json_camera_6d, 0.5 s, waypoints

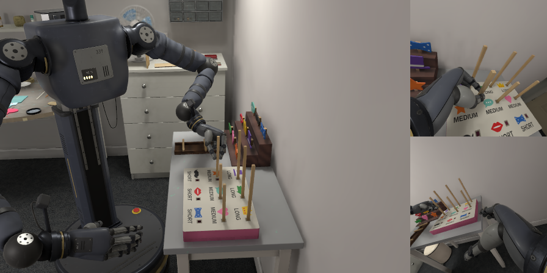R -224 234 844, 30 2 95, 95 5 -30, 96, tips 15 -12 123, 21 106 124, 4 106 125, -13 107 122, -28 104 102. L 43 68 1139, 7 89 -45, -100 4 -7, 0, tips 16 -38 124, 16 -56 126, 7 -45 63, -10 -43 56, -22 -42 50. Base. Camera 719, -1 -89 -46
{"right": {"position": [-0.224, 0.234, 0.844], "rotation": [0.058, -0.998, 0.005, 0.952, 0.053, -0.302], "gripper": 0.096, "thumb": [0.015, -0.012, 0.123], "index": [0.021, 0.106, 0.124], "middle": [0.004, 0.106, 0.125], "ring": [-0.013, 0.107, 0.122], "little": [-0.028, 0.104, 0.102]}, "left": {"position": [0.043, 0.068, 1.139], "rotation": [0.044, -0.457, -0.889, -0.997, 0.039, -0.070], "gripper": 0.000, "thumb": [0.016, -0.038, 0.124], "index": [0.016, -0.056, 0.126], "middle": [0.007, -0.045, 0.063], "ring": [-0.010, -0.043, 0.056], "little": [-0.022, -0.042, 0.050]}, "base": [0.000, 0.000, 0.000]}

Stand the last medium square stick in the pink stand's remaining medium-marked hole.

{"right": {"position": [-0.224, 0.234, 0.844], "rotation": [0.057, -0.998, 0.004, 0.952, 0.053, -0.302], "gripper": 0.096, "thumb": [0.015, -0.012, 0.123], "index": [0.021, 0.106, 0.124], "middle": [0.004, 0.106, 0.125], "ring": [-0.013, 0.107, 0.122], "little": [-0.028, 0.104, 0.102]}, "left": {"position": [0.044, 0.076, 1.141], "rotation": [0.040, -0.457, -0.888, -0.995, 0.063, -0.077], "gripper": 0.000, "thumb": [0.017, -0.050, 0.120], "index": [0.018, -0.044, 0.122], "middle": [0.007, -0.044, 0.063], "ring": [-0.010, -0.043, 0.056], "little": [-0.022, -0.042, 0.050]}, "base": [0.000, 0.000, 0.000]}
